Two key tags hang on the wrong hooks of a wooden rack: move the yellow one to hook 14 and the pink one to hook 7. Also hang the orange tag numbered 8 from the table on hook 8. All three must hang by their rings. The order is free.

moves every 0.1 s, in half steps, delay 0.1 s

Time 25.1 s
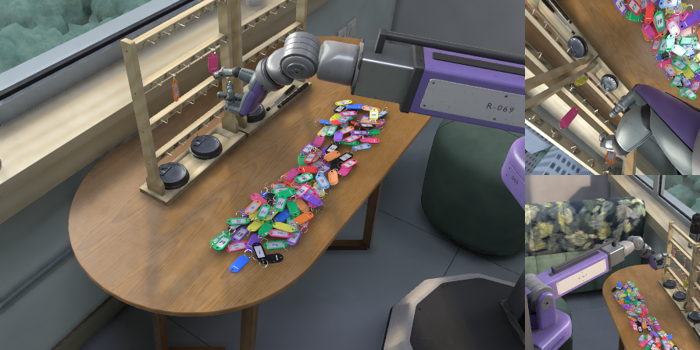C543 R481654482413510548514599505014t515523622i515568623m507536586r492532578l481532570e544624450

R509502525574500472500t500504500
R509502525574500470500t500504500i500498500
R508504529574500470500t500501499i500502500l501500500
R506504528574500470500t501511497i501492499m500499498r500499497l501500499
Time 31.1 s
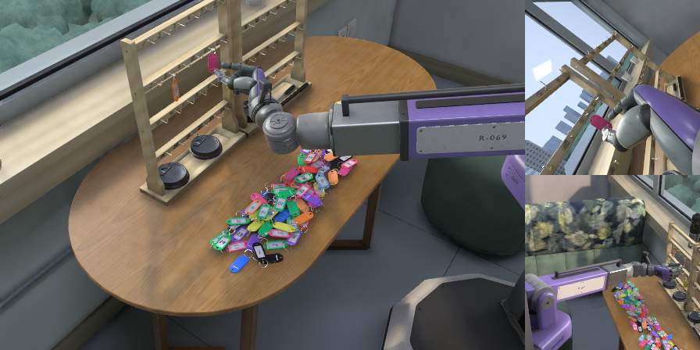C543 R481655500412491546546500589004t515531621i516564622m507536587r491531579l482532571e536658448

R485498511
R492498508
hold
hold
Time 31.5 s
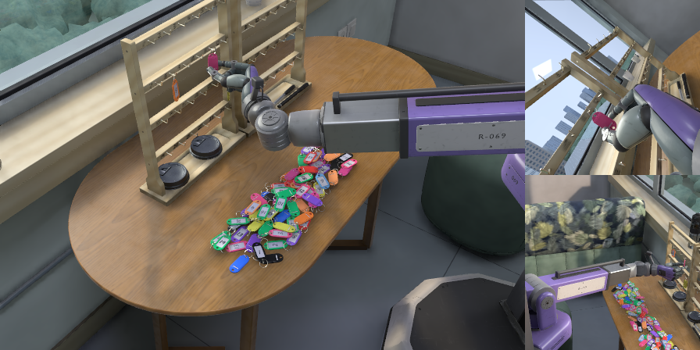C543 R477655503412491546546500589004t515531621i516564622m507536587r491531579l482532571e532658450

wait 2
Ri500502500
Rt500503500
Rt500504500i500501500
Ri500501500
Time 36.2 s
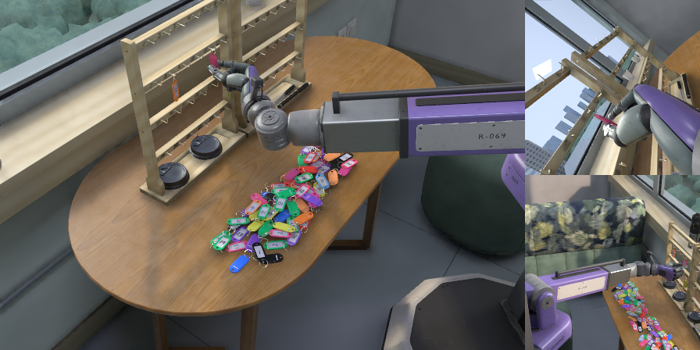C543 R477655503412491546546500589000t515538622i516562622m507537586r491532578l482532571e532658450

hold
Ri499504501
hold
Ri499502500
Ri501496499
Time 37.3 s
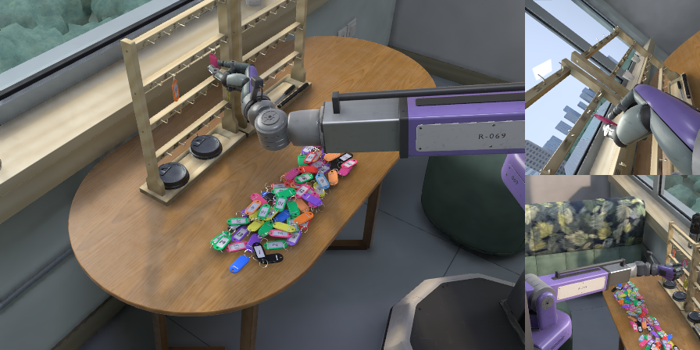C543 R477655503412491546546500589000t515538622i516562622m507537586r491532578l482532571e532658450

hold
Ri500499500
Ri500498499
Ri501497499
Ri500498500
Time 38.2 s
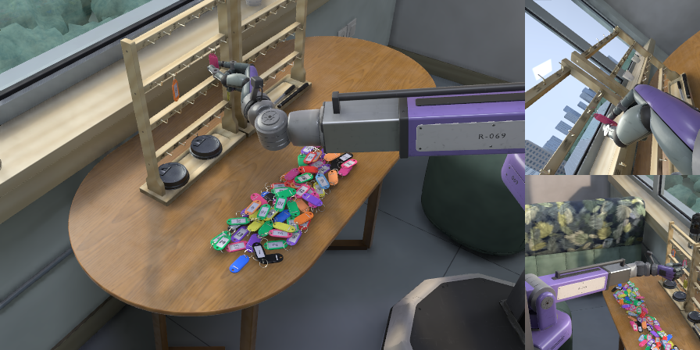C543 R477655503412491546546500589000t515538622i516562622m507537586r491532578l482532571e532658450

Ri499503501
Ri499503501
Ri500499500
Ri501496499
Ri501495499
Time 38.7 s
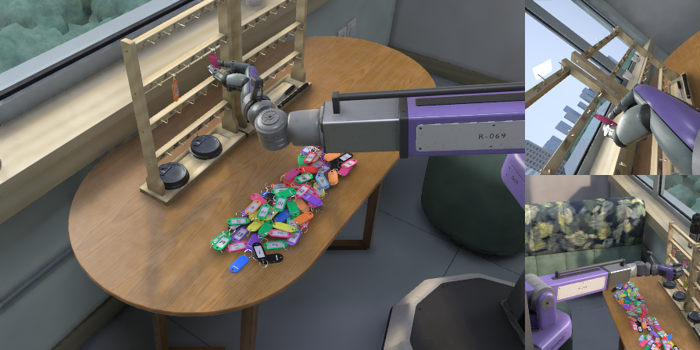C543 R477655503412491546546500589000t515538622i516563622m507537586r491532578l482532571e532658450

hold
Ri499504501
hold
Ri500503500
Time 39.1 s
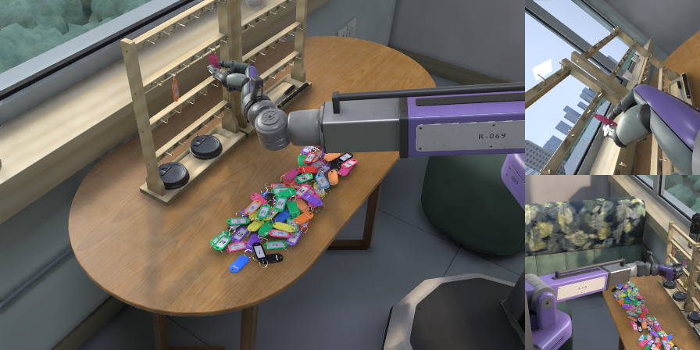C543 R477655503412491546546500589000t515538622i516562622m507537586r491532578l482532571e532658450

Ri501497499
Ri500499500
Ri499504501
Ri499504501
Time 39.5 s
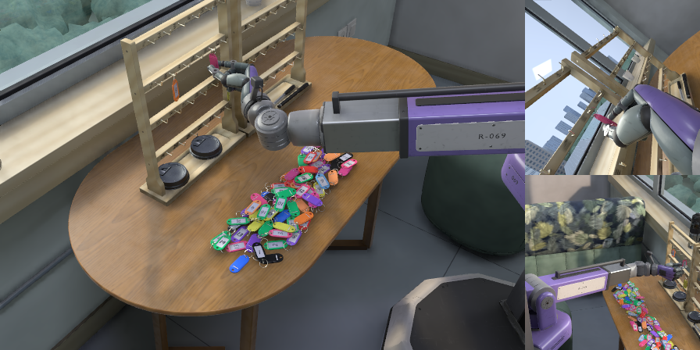C543 R477655503412491546546500589000t515538622i516563622m507537586r491532578l482532571e532658450

Ri500499500
Ri501496499
Ri501495499
Ri500499500
Rt500499500i499504501
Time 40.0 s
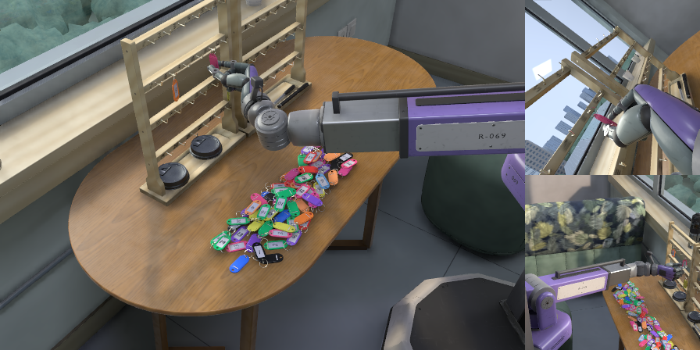C543 R477655503412491546546500589000t515538622i516560622m507537586r491532578l482532571e532658450

Ri499503500
Ri500498500
Ri500499500
Ri500501500
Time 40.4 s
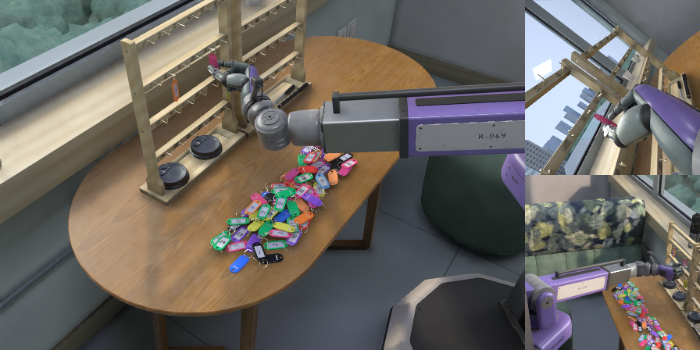C543 R477655503412491546546500589000t515537622i516562622m507537586r491532578l482532571e532658450

Ri500499500
Ri501496499
hold
hold
Ri499505501
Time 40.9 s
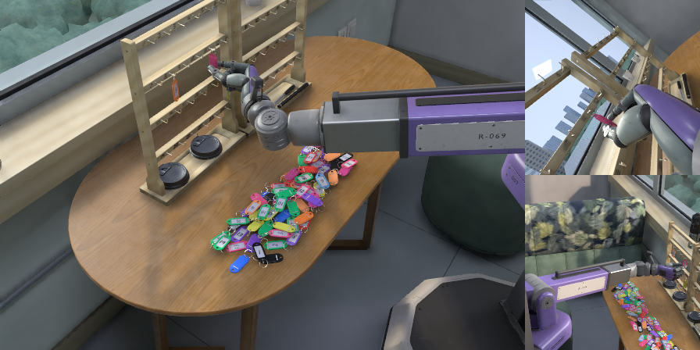C543 R477655503412491546546500589000t515537622i517558621m507537586r491532578l482532571e532658450

Ri499506501
Ri499504501
hold
hold
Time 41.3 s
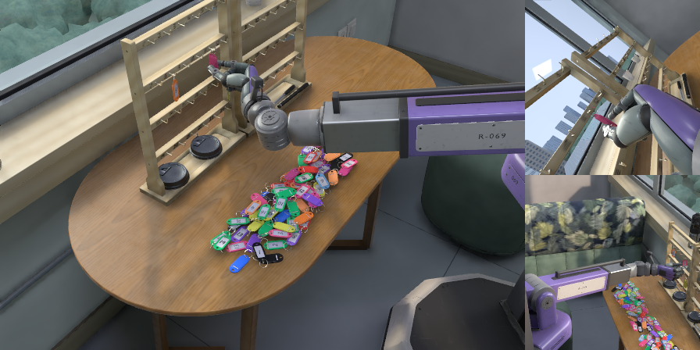C543 R477655503412491546546500589000t515537622i516564622m507537586r491532578l482532571e532658450

Ri501497500
Ri501496499
Ri501495499
hold
Ri499504501
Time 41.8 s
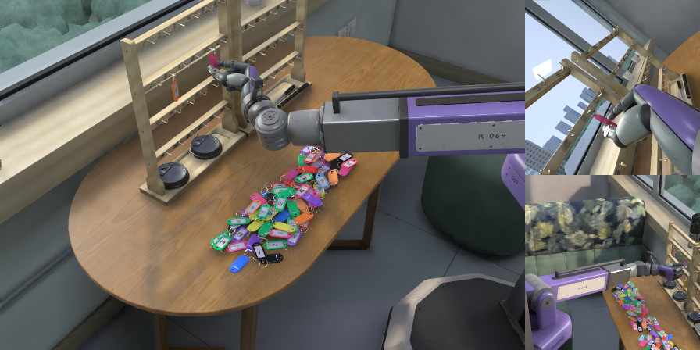C543 R477655503412491546546500589000t515537622i517559621m507537586r491532578l482532571e532658450

hold
Ri500502500
Ri501496499
Ri500499500
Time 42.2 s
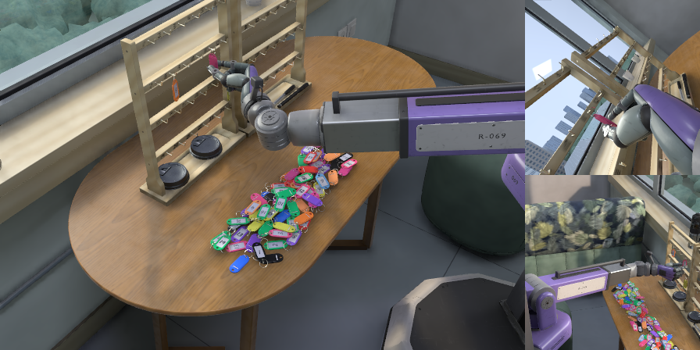C543 R477655503412491546546500589000t515537622i516562622m507537586r491532578l482532571e532658450

Ri499504501
Ri499504501
Ri500499500
Ri501496499
Ri501495499
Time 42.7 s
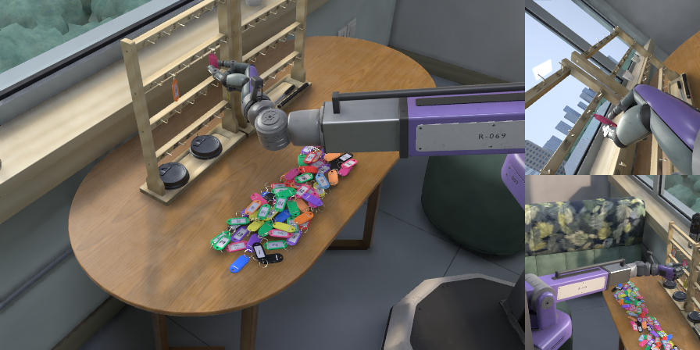C543 R477655503412491546546500589000t515537622i516562622m507537586r491532578l482532571e532658450

hold
Ri499504501
hold
Ri499503500
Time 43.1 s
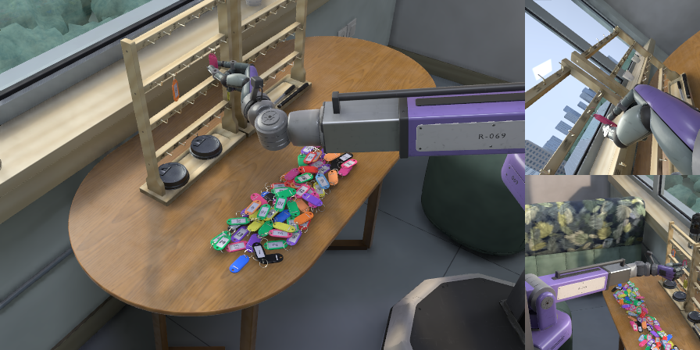C543 R477655503412491546546500589000t515537622i516561622m507537586r491532578l482532571e532658450

Ri501497499
Ri500499500
Ri500503501
hold
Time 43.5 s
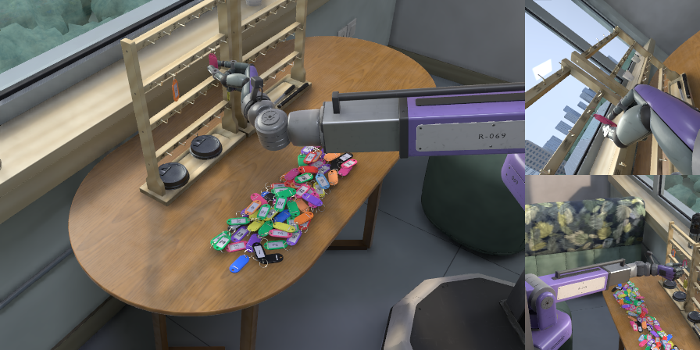C543 R477655503412491546546500589000t515537622i516561622m507537586r491532578l482532571e532658450

Ri500499500
Ri500496499
Ri500495499
hold
Rt500499500i500503500
Ri500503500
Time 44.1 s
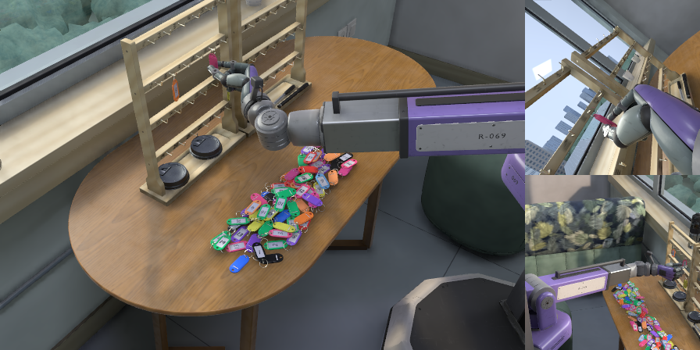C543 R477655503412491546546500589000t515537622i516559622m507537586r491532578l482532571e532658450

Ri500504501
Ri499504501
hold
Ri500498500
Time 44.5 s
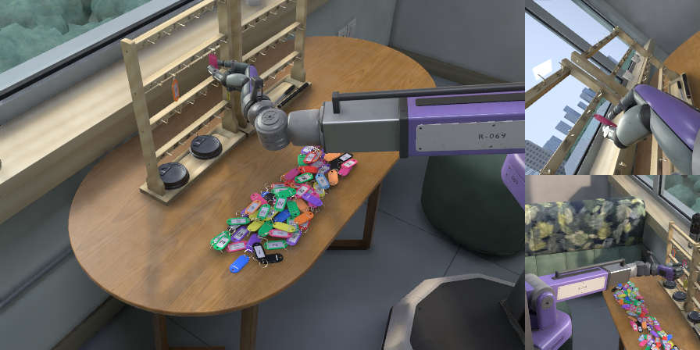C543 R477655503412491546546500589000t515536622i516564623m507537586r491532578l482532571e532658450

Ri501496499
Ri501495499
Rt500499500i500499500
Ri499503501
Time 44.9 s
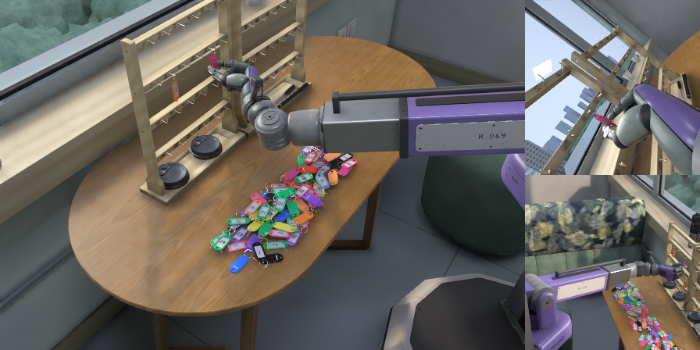C543 R477655503412491546546500589000t515536622i516561622m507537586r491532578l482532571e532658450

hold
Ri500498500
Ri501496499
Ri501495499
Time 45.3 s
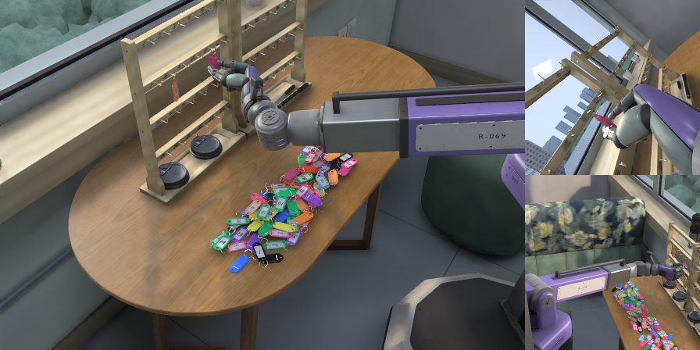C543 R477655503412491546546500589000t515535622i516562622m507537586r491532578l482532571e532658450

hold
Ri499504501
hold
Ri499503500
Ri500497499
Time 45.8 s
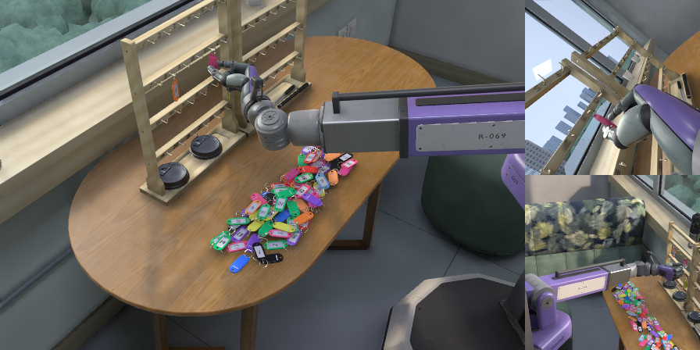C543 R477655503412491546546500589000t515535622i516563622m507537586r491532578l482532571e532658450

Ri500499500
Ri499503501
hold
Ri500499500
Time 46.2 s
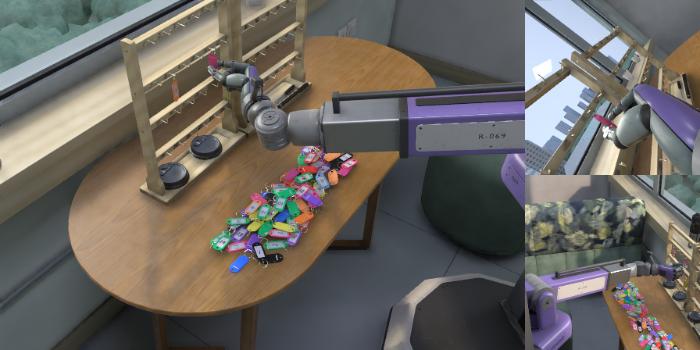C543 R477655503412491546546500589000t515535622i516563622m507537586r491532578l482532571e532658450

Ri501496499
Ri501495499
hold
Rt500499500i499504501
hold
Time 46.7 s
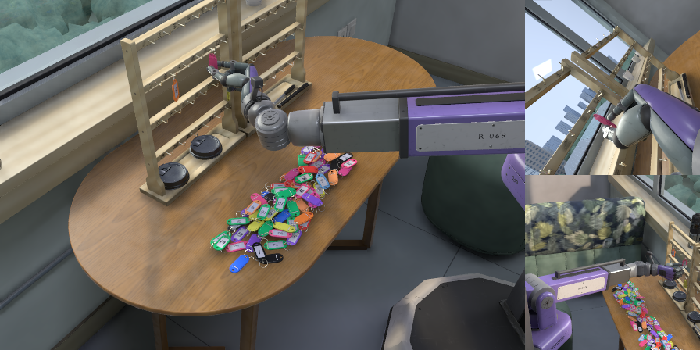C543 R477655503412491546546500589000t515535622i516559622m507537586r491532578l482532571e532658450

Ri499503500
Ri500497499
Ri500499500
Ri499503501
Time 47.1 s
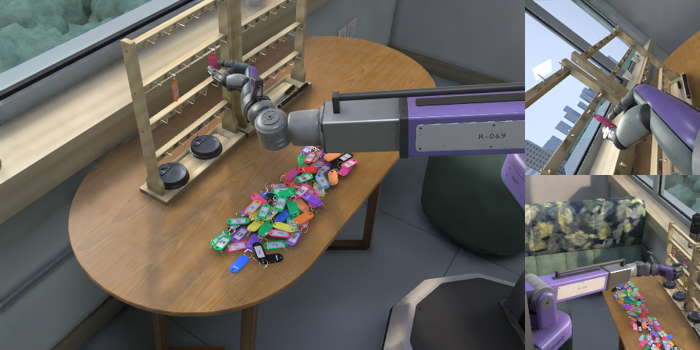C543 R477655503412491546546500589000t515534622i516561622m507537586r491532578l482532571e532658450

Ri499503500
Ri500498500
Ri500499500
Ri500501500
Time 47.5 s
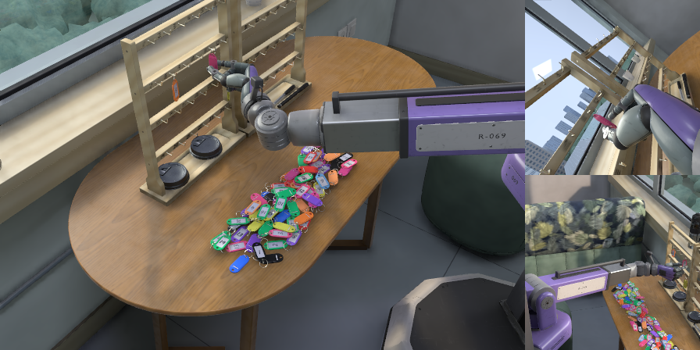C543 R477655503412491546546500589000t515534622i516563622m507537586r491532578l482532571e532658450

Ri500499500
Rt500499500i501496499
Ri501495499
hold
Ri499504501
hold
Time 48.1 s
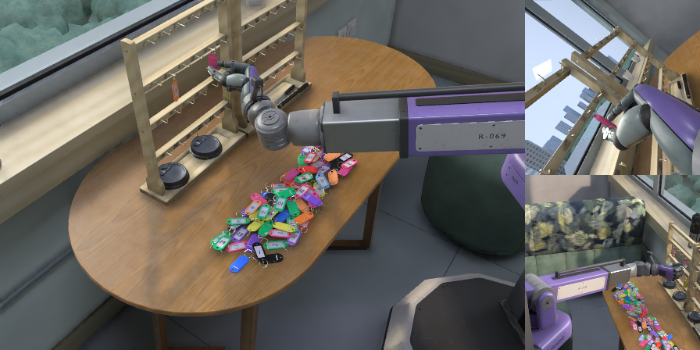C543 R477655503412491546546500589000t515533622i516559621m507537586r491532578l482532571e532658450

Ri499503500
Ri500497499
Ri500499500
Ri499503501
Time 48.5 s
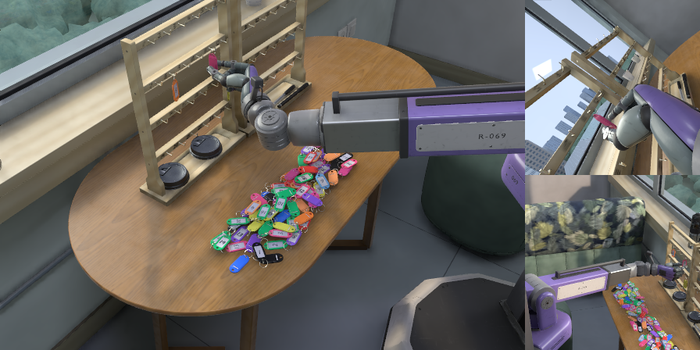C543 R477655503412491546546500589001t515533622i516561622m507537586r491532578l482532571e532658450

Ri499503501
Ri500499500
Ri500496499
Ri500495499
Rt500498500i499502500
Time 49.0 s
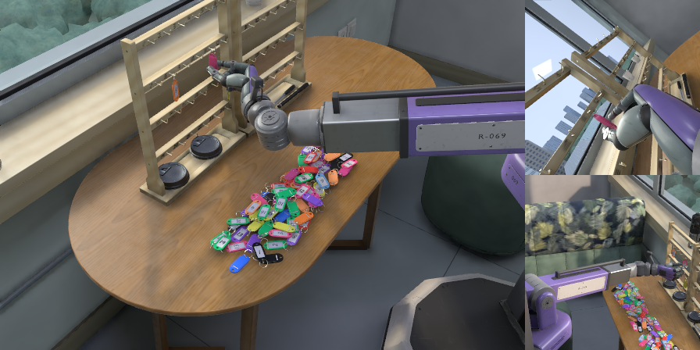C543 R477655503412491546546500589000t515533622i516561622m507537586r491532578l482532571e532658450

R500498498i499504501
R498498496
R498498494
hold
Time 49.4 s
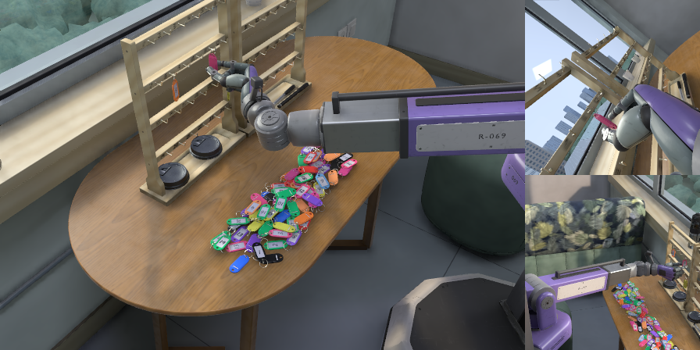C543 R477655502412491546546500589004t515532622i515564622m507537586r491532578l482532571e532658450

R500498498
hold
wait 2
Rt500504500i500496499
Rt501505500i501495499
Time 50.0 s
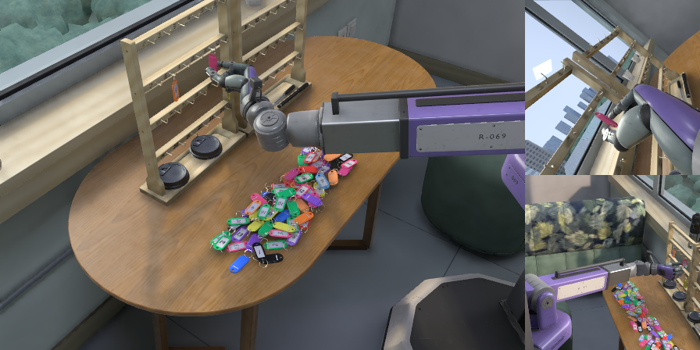C543 R477655502412491546546500589003t515532622i516563622m507537586r491532578l482532571e532658450

Ri500498500
Rt500504500i499503500
Ri500503500
Rt499503501i500498500
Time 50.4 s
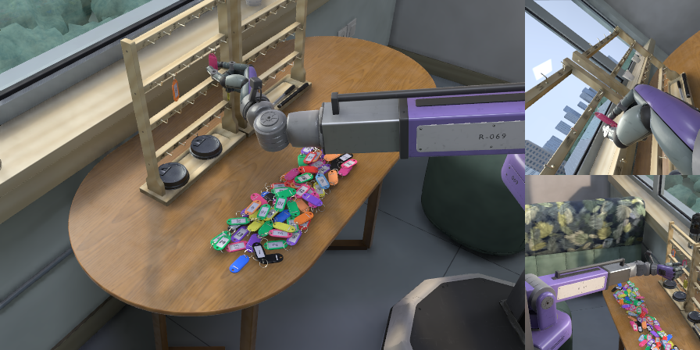C543 R477655502412491546546500589000t515538622i516563622m507537586r491532578l482532571e532658450

Rt500503500i500500501
Rt500504500i500502500
Rt500505500i500499500
Ri501496499
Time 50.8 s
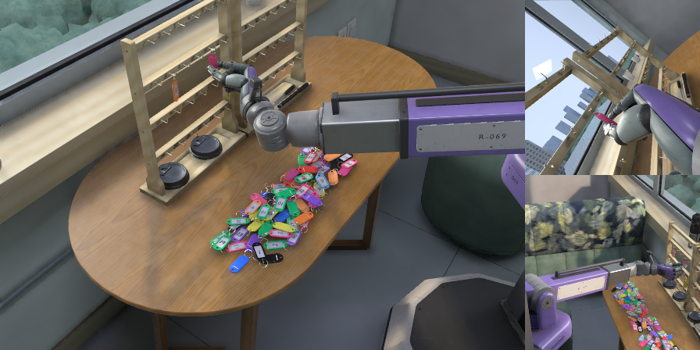C543 R477655502412491546546500589000t515540623i516563622m507537587r491532578l482532571e532658450

hold
Rt500504499i500497500
Ri499505501
Ri499505501
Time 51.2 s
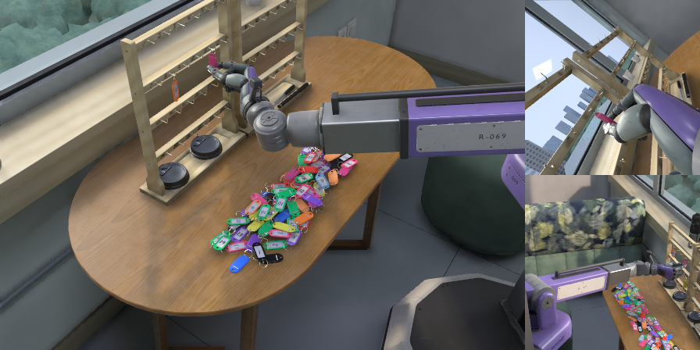C543 R477655502412491546546500589000t515540623i516559622m506538587r491532578l482532571e532658450

Ri500501500
Ri501496499
Ri501497500
Ri500503501
Ri499504501
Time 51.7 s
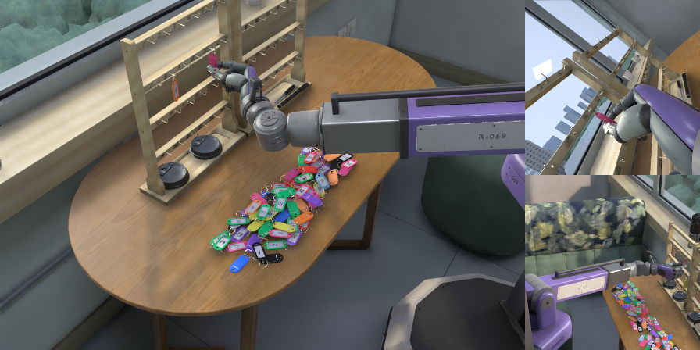C543 R477655502412491546546500589000t515540623i517559622m506538587r491532578l482532571e532658450

Ri500499500
Ri500496499
Ri501495499
hold
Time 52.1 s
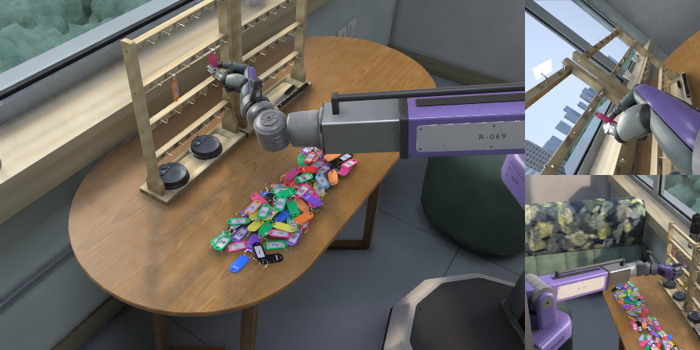C543 R477655502412491546546500589000t515540623i516559622m506538587r491532578l482532571e532658450

Ri500499500
hold
Ri500498500
Ri501496499
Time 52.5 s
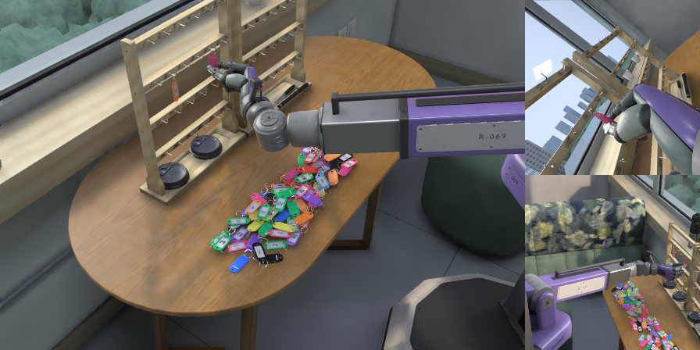C543 R477655502412491546546500589000t515540623i517558621m506538587r491532578l482532571e532658450

Ri501496499
Rt501509496i501494498l501500500
Rt502522489i502483494m500498497r500499496l501500497
Rt504533481i505473487m500498496l502499496
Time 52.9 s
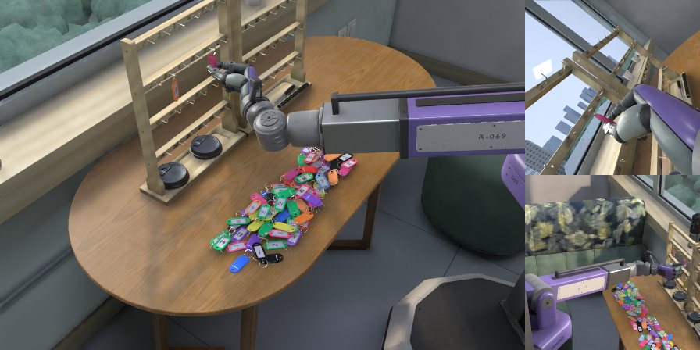C543 R477655502412491546546500589000t516541623i517555621m506538587r491532578l482532570e532658450

Rt505534479i506470484m500498496r500499496l502499496
Rt505535479i506470484m500498496r500499496l502499496
Rm500498496r500499496l501499496
Rm500498496r500499496l501499496
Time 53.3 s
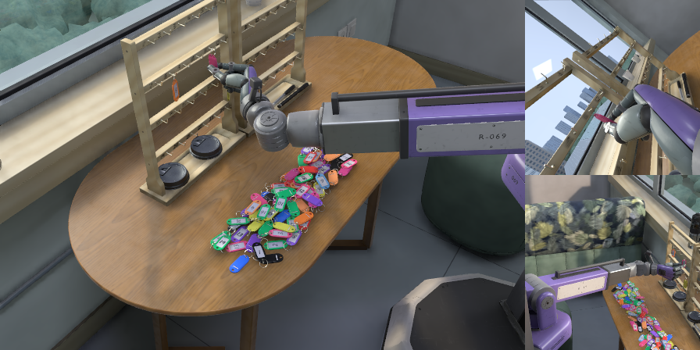C543 R477655502412491546546500589000t515542622i517553620m506537585r492530574l483531565e532658450

Rm500498496r500499496l501500496
Rm500498496r500499496
Rm500498496r500499496l500500498
Rm501499496r500499496l500500498
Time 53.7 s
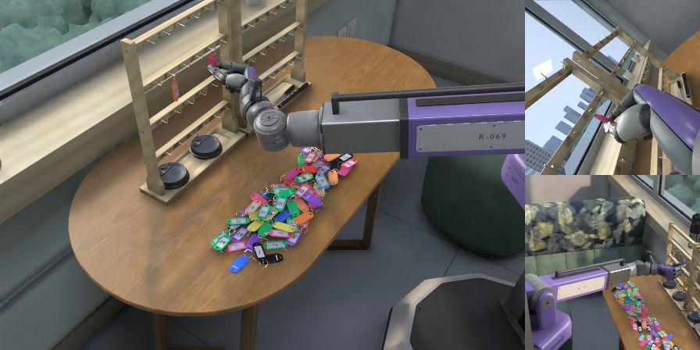C543 R477655502412491546546500589000t515542622i517554620m506536581r492529568l483530559e532658450

R504498498
R512494493m500499496r500500496l500501499
R521488487
R521478485t506535479m500499496
R517472487m501499496r500501498l501500500
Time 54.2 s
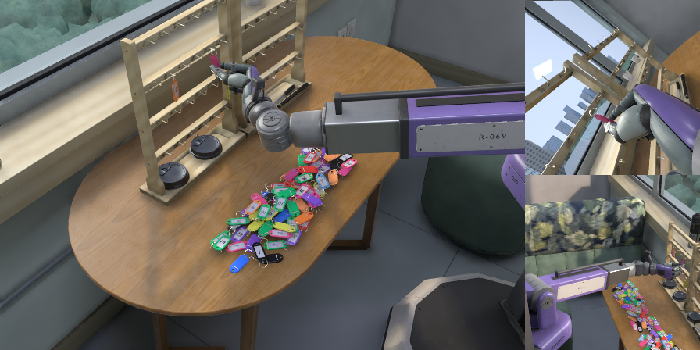C543 R478654500412491546546500589000t515542622i517554620m506536579r492528565l483531557e534658449

R512466493
R510466493m500499496
R518472475
R519482453
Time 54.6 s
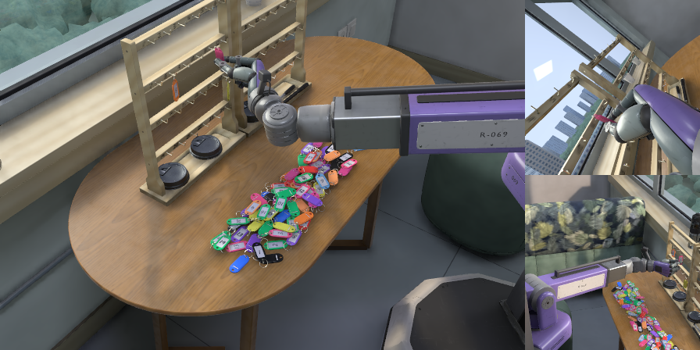C543 R481648498412492546546500589000t515542622i517554620m507535575r492529564l483531556e537653447

R496492428m500499498
R463496412502502502500
R440500404m500499498
R432500402502502500500
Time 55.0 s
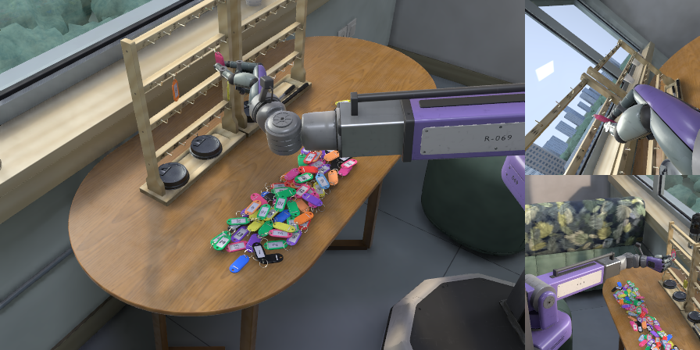C543 R479646483412491547547500588000t515542622i517554620m506534573r492529564l483531556e532651432

R430498402500502500500m501499498
R431498408500504500500
R434498434
R444498463
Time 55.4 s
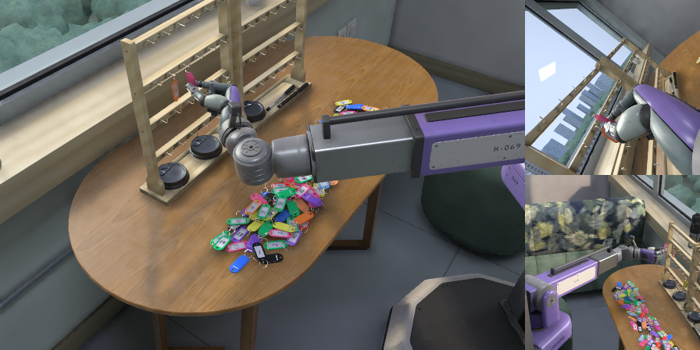C543 R467646467413491549549500587000t515542622i517554620m507534571r492529564l483531556e521651420

R467498486
R488498495
hold
hold
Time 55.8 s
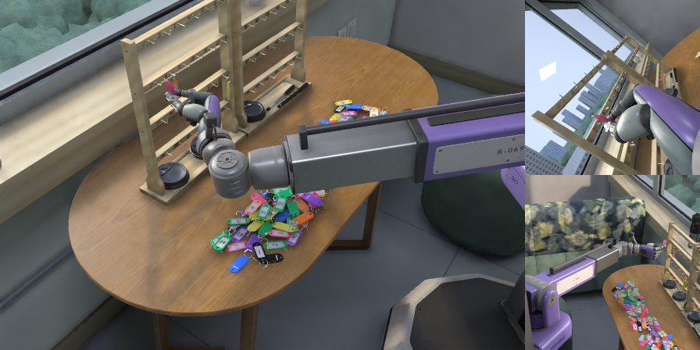C543 R459646462413491549550500587000t515542622i517554620m507534571r492529564l483531556e513652415

hold
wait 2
R504498504
hold
Rt508535479m500499498
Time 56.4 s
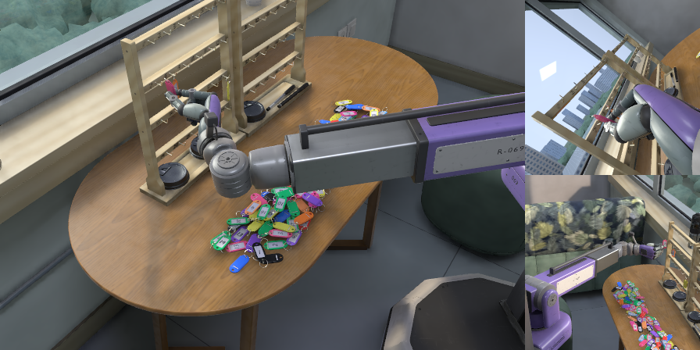C543 R459646462413491549549500587000t515542622i517554620m507534571r492529564l483531556e514652416

hold
hold
R492498508
R483500513
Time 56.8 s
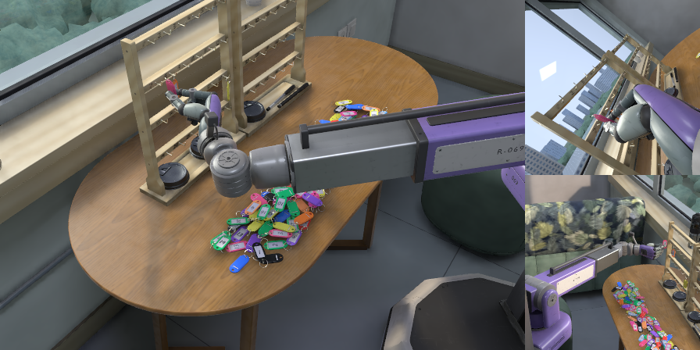C543 R459646462413491549549500587000t516542622i517554620m507533571r492529564l483531556e513652416

R483506513
R490512507
R496512504
R498510504
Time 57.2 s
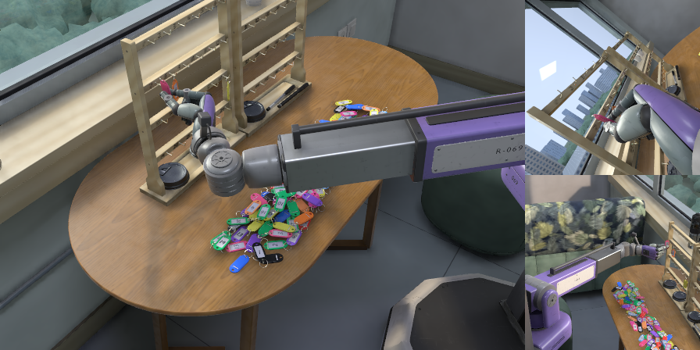C543 R456648464413491549549500587000t516542622i517554620m507533571r492529564l483531556e510653417

R498510504
R496510504
R496512504
R496512506
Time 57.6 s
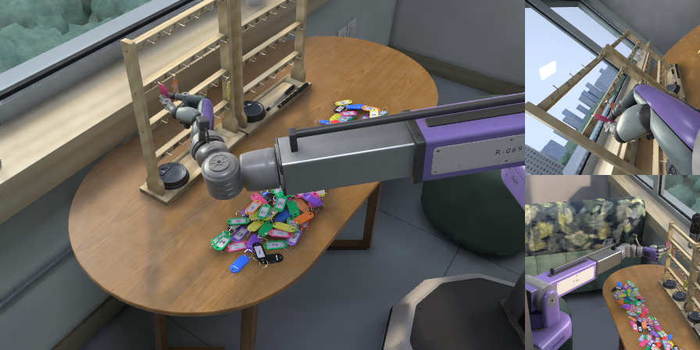C543 R455650465413491549549500587000t516542622i517554620m507533571r492529564l483531556e509655418

R497514510
R499512512
R499512514
R499510512
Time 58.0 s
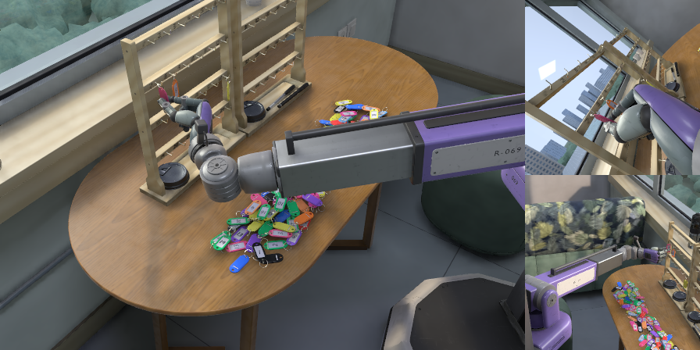C543 R454653466413491549549500587000t516542622i517554620m507533571r492529564l483531556e508657419

R500508508
hold
hold
hold
